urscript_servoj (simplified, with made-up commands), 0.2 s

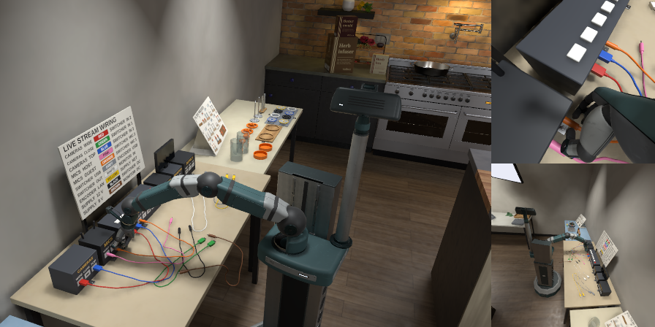R joints 69 62 57 47 110, 340 -668 889, 66 -16 -73, -75 -14 -65, 11, tips 15 28 106, 18 64 107, 7 44 66. Torso joints 647. Base. Camera 1230 430 2043, -77 -42 -48, -49 87 3
servoj([1.2112, 1.0895, 0.9976, 0.8232, 1.9246])
rq_move(227)
set_thumb([0.015, 0.028, 0.106])
set_index([0.018, 0.064, 0.107])
set_middle([0.007, 0.044, 0.066])
set_torso([0.647])
set_base([0.000, 0.000, 0.0000])

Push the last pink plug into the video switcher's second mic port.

servoj([1.2098, 1.0136, 1.0742, 0.8230, 1.9174])
rq_move(226)
set_thumb([0.017, 0.029, 0.106])
set_index([0.018, 0.066, 0.107])
set_middle([0.006, 0.043, 0.073])
